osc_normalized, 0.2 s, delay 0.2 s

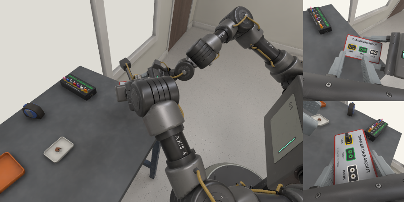R 701 36 990, 80 30 -52, 53 -77 35, 70. L 695 113 1060, 46 -62 -64, -81 -59 0, 36. Camera 477 545 1524, 20 -65 -73, -94 -35 5

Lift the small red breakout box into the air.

[-0.003, 0.001, 0.002, 0.000, 0.000, 0.000, -0.09, 0.002, -0.001, 0.000, 0.004, 0.005, 0.001, 0.35]
